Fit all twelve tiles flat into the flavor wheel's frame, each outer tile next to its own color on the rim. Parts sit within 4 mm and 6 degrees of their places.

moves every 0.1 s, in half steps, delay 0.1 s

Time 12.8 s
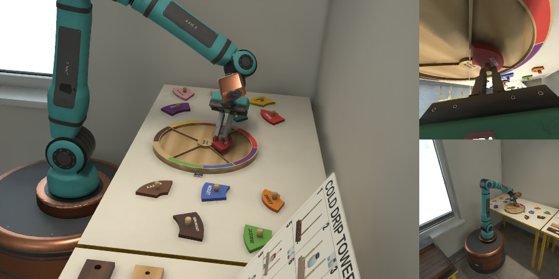C527 R516663574478575438594501467013

R492512500
R492508500
R496506501
hold
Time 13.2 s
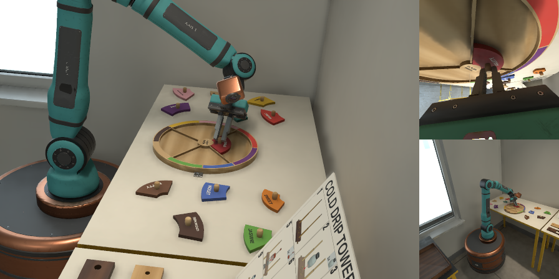C527 R516665574478575438594501467013

hold
hold
R498498499501500498521
hold
hold
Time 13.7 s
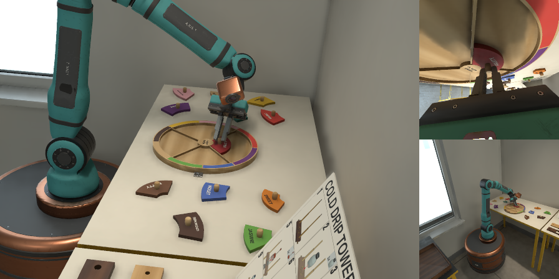C527 R516666574478575438594501467027

R498498499
R498496499
R498484499
R498470501500498500500
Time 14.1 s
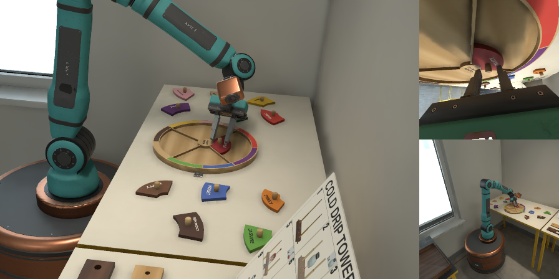C527 R516666574478575438594500467034

R501450513500494500500
R504438528500486500500
R512440553500476500500
R520450578500466500500
